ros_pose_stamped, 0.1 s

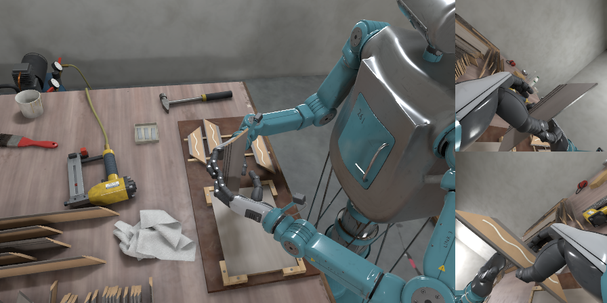R 484 -12 1015, 1 100 0, 100 -1 0, 50, tips 16 13 124, 21 77 125, 4 78 125. L 480 35 1050, 3 -100 0, -100 -3 0, 68, tips 16 -6 124, 21 -88 125, 4 -89 125. Base. Camera 684 663 1784, -19 -69 -70, -98 19 8
right_pose: {position: {x: 0.4841, y: -0.0117, z: 1.0151}, orientation: {x: -0.500, y: -0.498, z: -0.503, w: 0.499}}
right_gripper: {position: 0.0499}
right_thumb: {thumb_x: 0.0160, thumb_y: 0.0128, thumb_z: 0.1244}
right_index: {index_x: 0.0206, index_y: 0.0773, index_z: 0.1253}
right_middle: {middle_x: 0.0041, middle_y: 0.0781, middle_z: 0.1250}
left_pose: {position: {x: 0.4803, y: 0.0351, z: 1.0498}, orientation: {x: 0.507, y: -0.492, z: 0.507, w: 0.494}}
left_gripper: {position: 0.0678}
left_thumb: {thumb_x: 0.0155, thumb_y: -0.0058, thumb_z: 0.1239}
left_index: {index_x: 0.0210, index_y: -0.0885, index_z: 0.1252}
left_middle: {middle_x: 0.0042, middle_y: -0.0887, middle_z: 0.1253}
base: {forward: 0.0000, left: 0.0000, turn_left: 0.000}

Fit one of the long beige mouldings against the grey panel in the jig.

right_pose: {position: {x: 0.4840, y: -0.0120, z: 1.0150}, orientation: {x: -0.501, y: -0.498, z: -0.503, w: 0.499}}
right_gripper: {position: 0.0354}
right_thumb: {thumb_x: 0.0171, thumb_y: 0.0240, thumb_z: 0.1233}
right_index: {index_x: 0.0211, index_y: 0.0699, index_z: 0.1243}
right_middle: {middle_x: 0.0043, middle_y: 0.0753, middle_z: 0.1249}
left_pose: {position: {x: 0.4811, y: 0.0279, z: 1.0507}, orientation: {x: 0.506, y: -0.496, z: 0.503, w: 0.494}}
left_gripper: {position: 0.0656}
left_thumb: {thumb_x: 0.0155, thumb_y: -0.0088, thumb_z: 0.1239}
left_index: {index_x: 0.0211, index_y: -0.0865, index_z: 0.1252}
left_middle: {middle_x: 0.0041, middle_y: -0.0890, middle_z: 0.1253}
base: {forward: -0.0002, left: -0.0001, turn_left: 0.000}
